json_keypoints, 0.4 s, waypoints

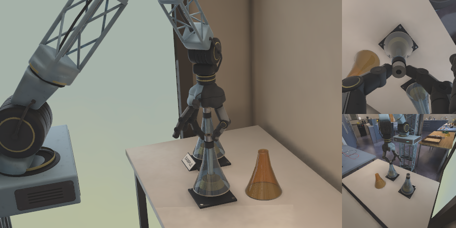R 611 203 227, 0 0 -100, -74 67 0, 20, tips 0 -23 175, 30 102 173, 0 20 176, -30 102 173. Base. Camera 151 -1280 902, 21 91 -36, 97 -25 -7
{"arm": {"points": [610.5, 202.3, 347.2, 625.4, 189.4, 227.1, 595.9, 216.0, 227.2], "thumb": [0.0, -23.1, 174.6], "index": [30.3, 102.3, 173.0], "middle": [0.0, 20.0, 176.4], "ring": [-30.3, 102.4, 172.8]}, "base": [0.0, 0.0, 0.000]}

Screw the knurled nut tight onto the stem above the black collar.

{"arm": {"points": [611.8, 202.5, 347.9, 612.2, 190.6, 227.8, 612.3, 215.3, 227.9], "thumb": [0.0, 0.4, 164.6], "index": [30.3, 97.9, 175.7], "middle": [0.0, -15.5, 159.1], "ring": [-30.3, 98.0, 175.4]}, "base": [-0.1, 0.0, 0.000]}
